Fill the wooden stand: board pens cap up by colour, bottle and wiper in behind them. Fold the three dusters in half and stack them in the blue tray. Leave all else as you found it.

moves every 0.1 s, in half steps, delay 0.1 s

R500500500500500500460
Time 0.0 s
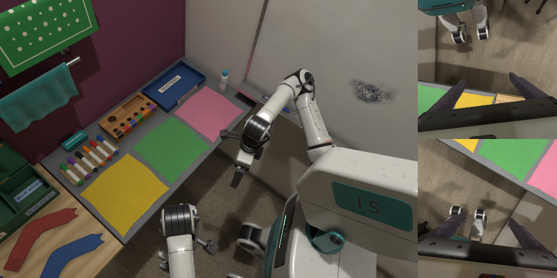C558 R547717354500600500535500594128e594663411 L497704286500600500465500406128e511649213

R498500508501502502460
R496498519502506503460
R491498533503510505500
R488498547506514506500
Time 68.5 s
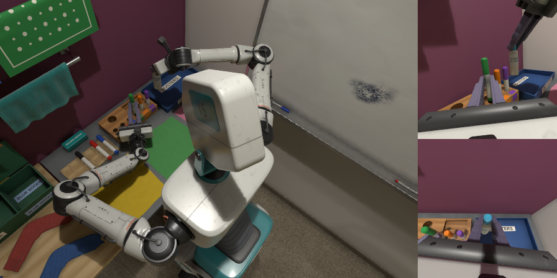C558 R460713473452571552574500568023e566671451 L439732437478500598598499522017e415696318

L500510500
L500510500
L500512500
L500512500
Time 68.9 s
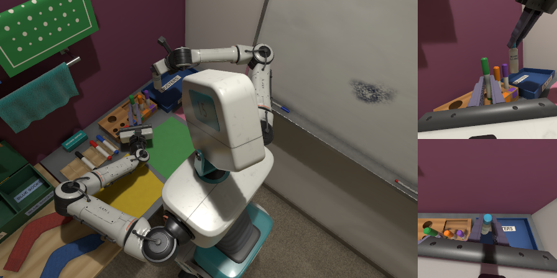C558 R460713473452571552574500568023e566671451 L439735437478500598598499522017e415698318

L499512498
L499512498
L500510500
L500510500
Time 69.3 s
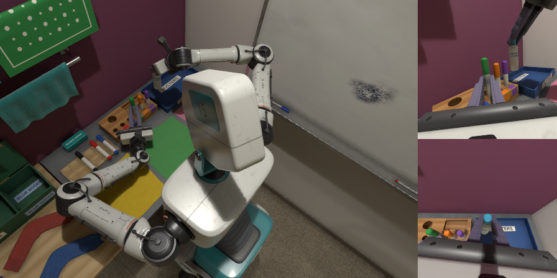C558 R460713473452571552574500568023e566671451 L438737437478500598598499522017e415700318

L500512500
L500512500
L502510499
L500510500
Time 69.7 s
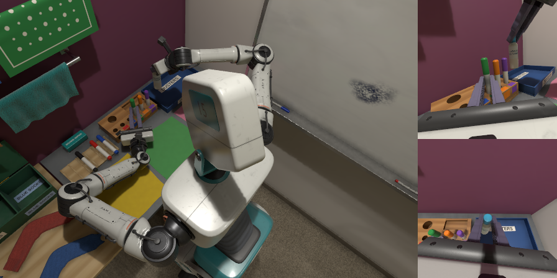C558 R460713473452571552574500568023e566671451 L439740437478501598598499522017e415702318

L500510500
L500510500
L500510500
hold
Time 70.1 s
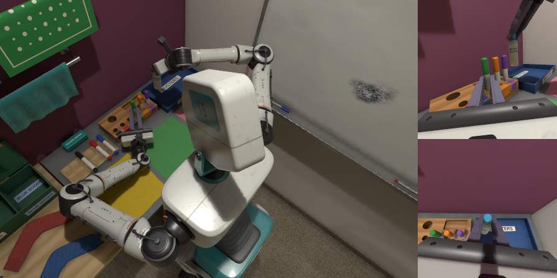C558 R460713473452571552574500568023e566671451 L438742437478500597597499522017e416704318

hold
hold
L500500500500500500510
L500500500500500500509
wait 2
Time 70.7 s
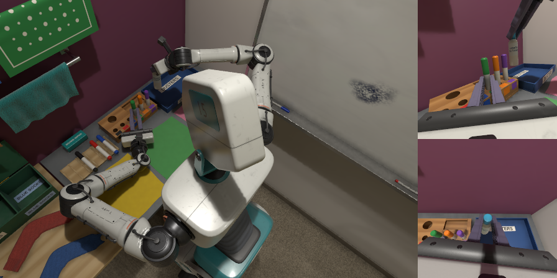C558 R460713473452571552574500568023e566671451 L439743437478501597597499522017e416704318

hold
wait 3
L501500494
L505498479
L508490466e490484485
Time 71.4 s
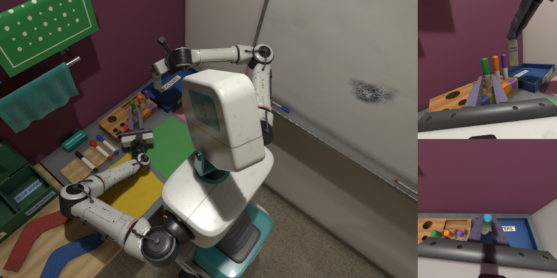C558 R460713473452571552574500568023e566671451 L439743437478501598598499522026e416704318

L509472463e487474480
L510456469
L507438481501500502500
L506432491
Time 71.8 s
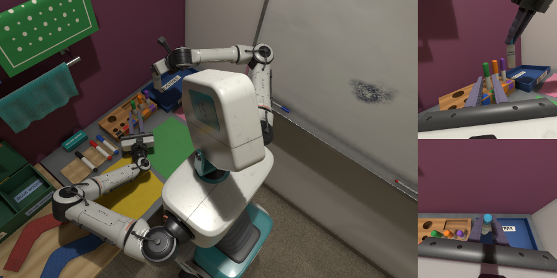C558 R460713473452571552574500568023e566671451 L441737429478501597597499522026e413699314

L505438497
L505452497
L503464498e498468497
Re500500500 L502476499
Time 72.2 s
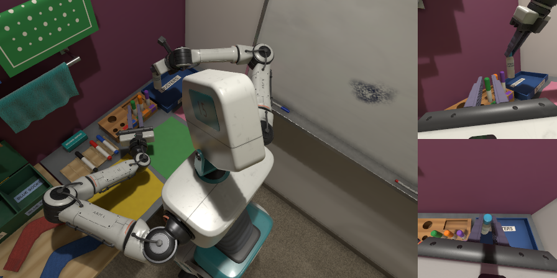C558 R460713473452571552574500568023e566671451 L442724428478500598598500522026e412691311

L502490499
hold
hold
hold
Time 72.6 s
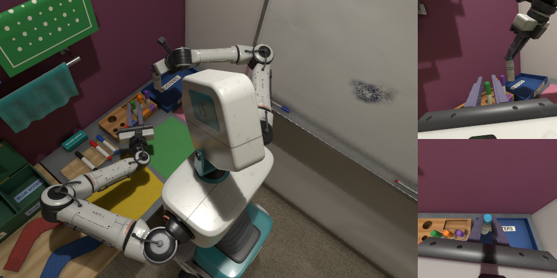C558 R460713473452571552574500568023e566671451 L442721427478500598598500522026e411689311

hold
hold
L500502500
hold
hold
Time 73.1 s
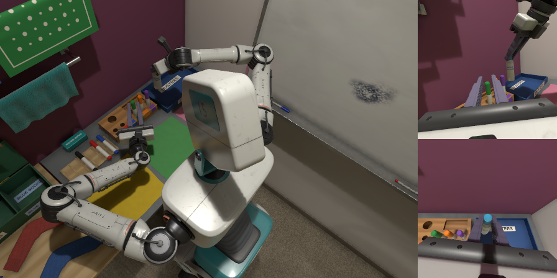C558 R460713473452571552574500568023e566671451 L442721427478500598598500522026e411689311

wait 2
L504498502500502500500
L512494507502506496500
L521490513503512493500e501490502
L530490516502518489500e501484502
L541486518503522486500e500486500
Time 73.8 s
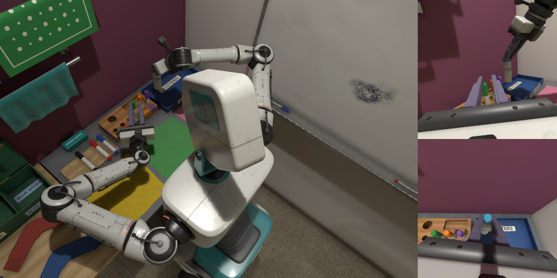C558 R460713473452571552574500568023e566671451 L445720429483499598598497517026e412688311

L548486518502526484500e501488502
L556488518498530482500e502488499
L561490515494534480500e501482497
L564494510489536481500e502478499
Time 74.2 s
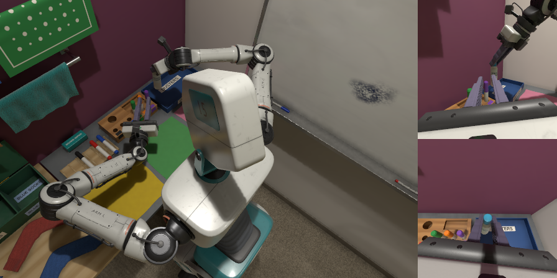C558 R460713473452571552574500568023e566671451 L455717433502500600599485498026e412685311

L564500502483536482500e502478499
L561514497476536482500e503482501
L554522490470532484500e502474496
L544534482462528487500e504474499
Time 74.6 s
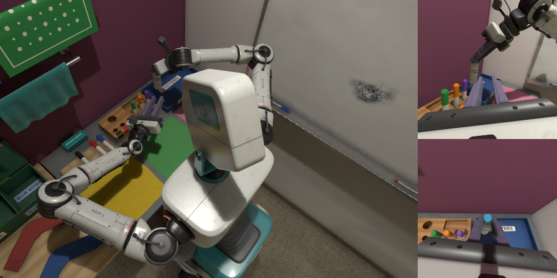C558 R460713473452571552574500568023e566671451 L469717434530510595592469475026e412681311

L528542477456524491500e504476499
L510548469449516496500
L490556463446506498500e505474497
L473556460445498504500e506478498
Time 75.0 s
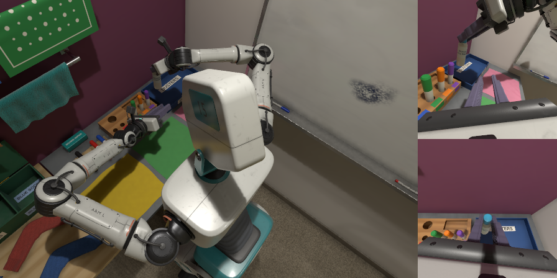C558 R460713473452571552574500568023e566671451 L475726429546537581584454473026e413675311

L451554456443490509500e506476498
L431548455445480511500e507474500
L418540454447470514500e507476500
L407530452452464518500e510474500
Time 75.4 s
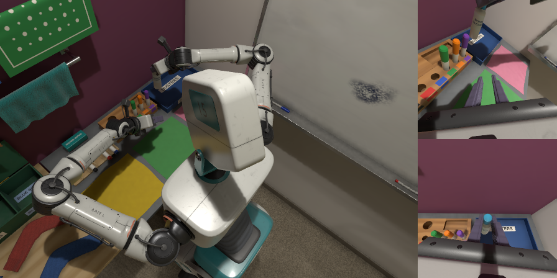C558 R460712473452571552574500568023e566671451 L465738420538569561588452500026e415670310

L400516452457462519500e510474500
L400506452461458521500e508478502
L403496452467456522500e508480502
L409488455474458522500e507482500
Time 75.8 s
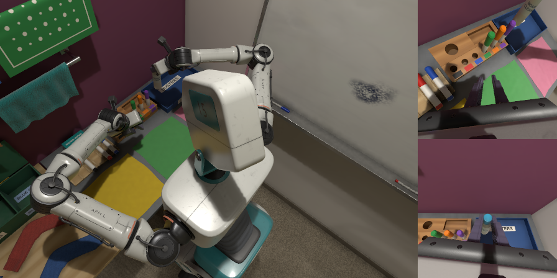C558 R460712473452571552574500568023e566671451 L443742409511590542587470539026e416665310

L419482458480460521500e507482500
L431480462483464518500e507484500
L443482466487470516500e506488501
L456482474492476513500e505492504
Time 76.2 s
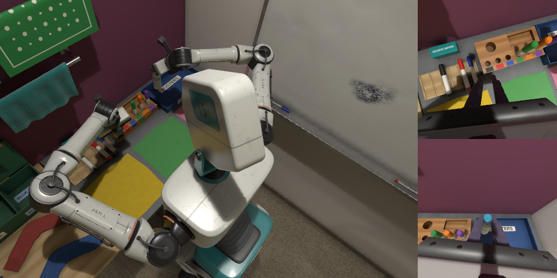C558 R460713473452571552574500568023e566671451 L425738400487595527573491567026e417662309

L469486482494482509500e504494502
L482492488496490505500
L494496494
hold
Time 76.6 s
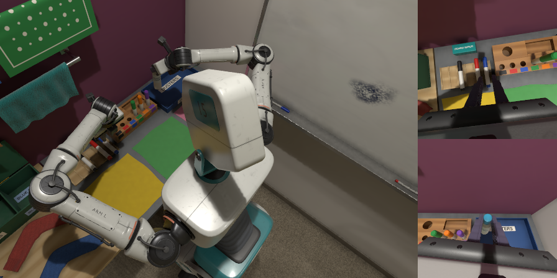C558 R460713473452571552574500568023e566671451 L418735396477595520564499577026e418660309

hold
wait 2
L497510502499500498500
L495520503495500496500
L492532506492500491500
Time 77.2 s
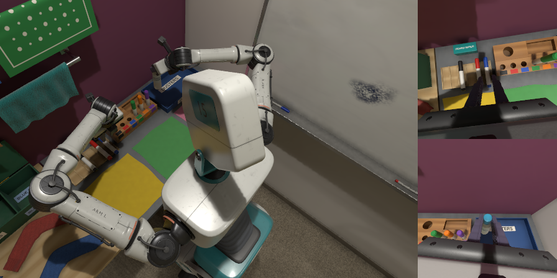C558 R460713473452571552574500568023e566671451 L417736395477595519563500577026e418660309

L491540508489500488500
L491542508489500488500
L490542507492500488500
L490542507491498487500
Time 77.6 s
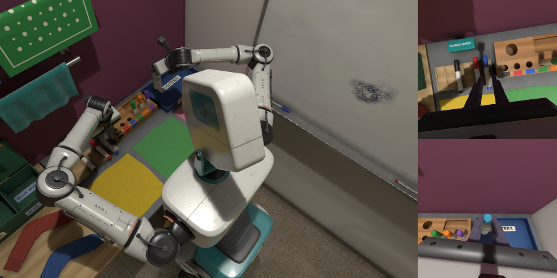C558 R460713473452571552574500568023e566671451 L415744397485598512563501577026e418667315

L488540508489498488500
L491532508490500490500
L494524506492500491500
L495520503494500492500
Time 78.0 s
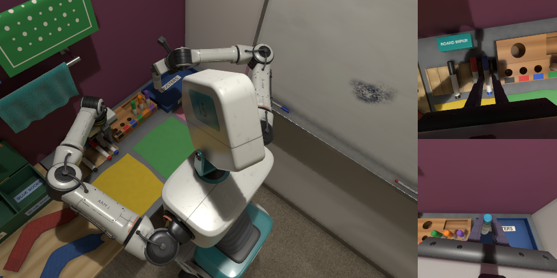C558 R460713473452571552574500568023e566671451 L413752398493600505563500578026e419674321

L495518503496500493500
L495516503
L497516502499500498500
L498514501
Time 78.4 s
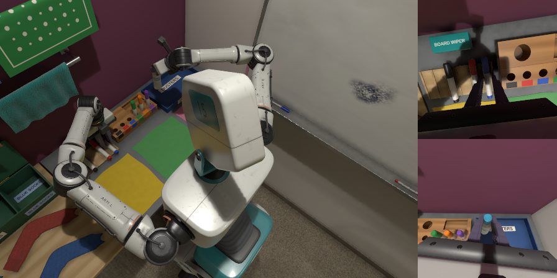C558 R460713473452571552574500568023e566671451 L412756399499600500563500578026e420678325

L498510501
hold
hold
hold
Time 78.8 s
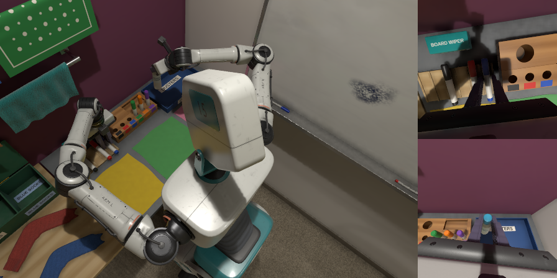C558 R460713473452571552574500568023e566671451 L412759400500600500563500578026e420680326

hold
hold
L500498500
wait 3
L500500500500500500474
hold
hold
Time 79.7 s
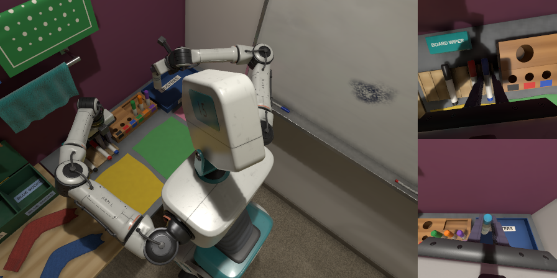C558 R460713473452571552574500568023e566671451 L412758400500600500563500578026e420680326

hold
hold
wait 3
L502486499
L503468498501500502500
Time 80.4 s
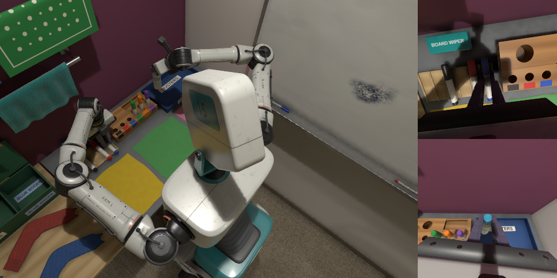C558 R460713473452571552574500568023e566671451 L412758400500600500563500578017e420680326

L507454496506500508500
L512448492509502513500
L513444491513502515500
L516446492514500517500
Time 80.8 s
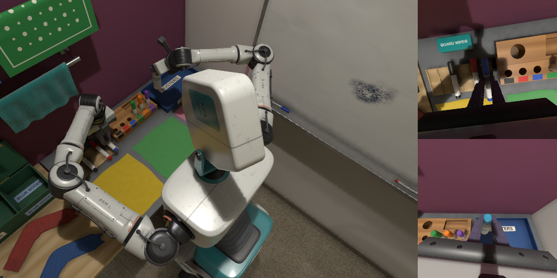C558 R460713473452571552574500568023e566671451 L413749399494600504563501577017e419673321

L518450490514500517500
L518450490514500517500
L516456492513500515500
L512464492511500512500
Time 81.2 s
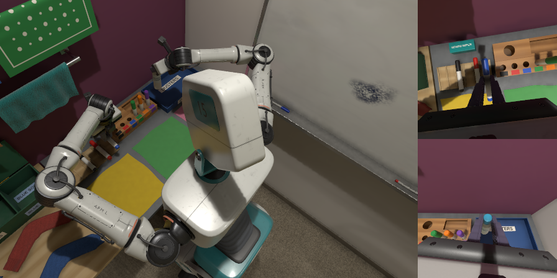C558 R460713473452571552574500568023e566671451 L417738397480597516563500577017e418663312

L508472494508500509500e506474484
L507480496504500507500
hold
hold
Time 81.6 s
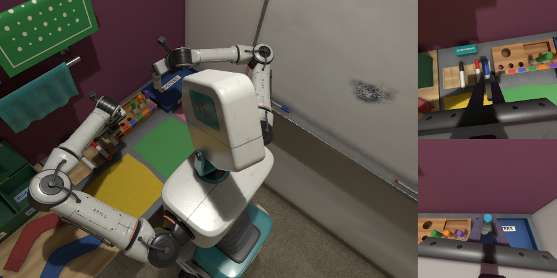C558 R460713473452571552574500568023e566671451 L419731395473594522563500577017e419657308

L501500502
hold
hold
hold
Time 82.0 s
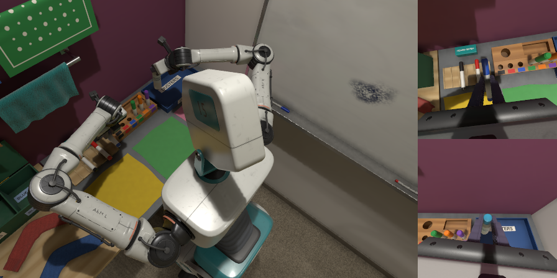C558 R460713473452571552574500568023e566671451 L419731395472594522563501577017e419657309

L503494498503506501500
L509486496504514502500
L517478496505522504500
L521474495505526504500
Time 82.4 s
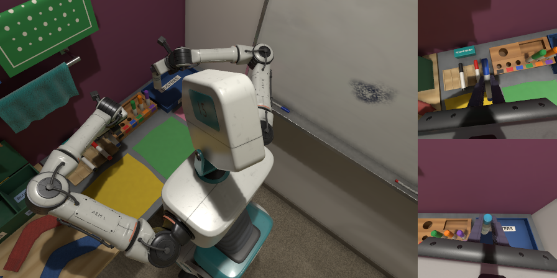C558 R460713473452571552574500568023e566671451 L420730395473593525567500574017e419657306

L523472494505528504500
L523470494507530503500
L524472493507530503500
L524474493505528504500
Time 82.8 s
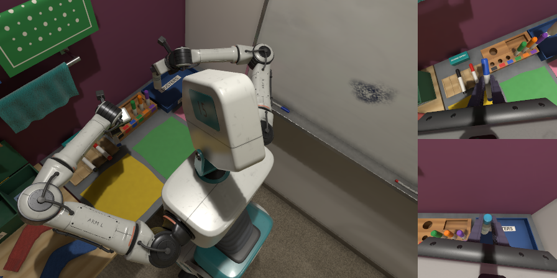C558 R460713473452571552574500568023e566671451 L426723394477590536583499555017e417656299

L521476495505526504500
L518480498504522502500
L512486497503516501500
L508490497501510502500
